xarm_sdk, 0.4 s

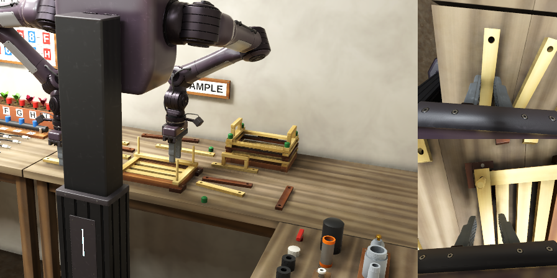R 353 -31 851, 0 0 -100, -100 -2 0, 38. L 217 330 820, 0 0 -100, 100 1 0, 21. Base. Camera -1244 -744 1535, 89 33 -33, 36 -93 4
right.set_servo_cartesian([353.2, -31.1, 851.0, -179.9, 0.2, -88.9])
right.set_gripper_position(292)
left.set_servo_cartesian([217.2, 330.0, 820.4, -180.0, -0.3, 90.7])
left.set_gripper_position(161)
base.move(0.0, 0.0, 0.0)

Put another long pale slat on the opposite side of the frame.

right.set_servo_cartesian([345.6, -80.7, 920.1, -179.9, 0.1, -78.6])
right.set_gripper_position(315)
left.set_servo_cartesian([232.8, 287.6, 899.9, -180.1, -0.2, 90.7])
left.set_gripper_position(6)
base.move(-0.2, 0.1, 0.0)
